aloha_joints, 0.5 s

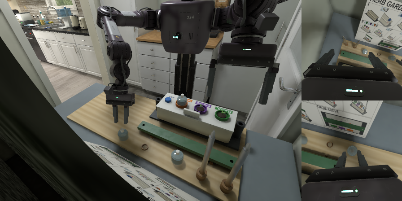R joints 103 27 -118 76 -53 0 -48, 672 -155 109, 40 7 -91, 15 -99 0, 34. L joints 122 28 -114 65 -72 12 -52, 697 230 326, 45 1 -89, 1 -100 0, 110. Torso joints 763. Base. Camera 1050 148 549, -74 -31 -60, -34 94 -6
[2.129, 0.497, -1.986, 1.142, -1.260, 0.217, -0.900, 1.00, 1.789, 0.476, -2.053, 1.324, -0.923, 0.003, -0.831, 0.31, 0.763, 0.000, 0.000, 0.000]

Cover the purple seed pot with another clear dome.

[2.129, 0.497, -1.986, 1.141, -1.260, 0.217, -0.900, 1.00, 1.786, 0.474, -2.055, 1.307, -0.919, 0.009, -0.840, 0.31, 0.763, 0.000, 0.000, 0.000]
